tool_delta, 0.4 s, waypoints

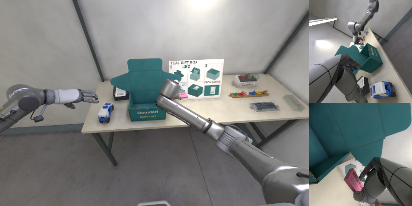R 152 542 593, 53 83 17, -15 -11 98, 22, tips 14 22 134, 18 71 136, 7 48 68, -11 47 60. L -362 480 448, 3 89 46, -93 20 -32, 104, tips 9 10 133, 25 -112 135, 6 -113 135, -11 -113 131. Base. Head -5 46. Camera 1540, 0 72 69, 100 0 0

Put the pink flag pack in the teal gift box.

R633517399502499507484t503525494i503477492m500500500r500500500 L500500500500500500500t500500500i500500500m500500500r500500500 B500500500 E500500
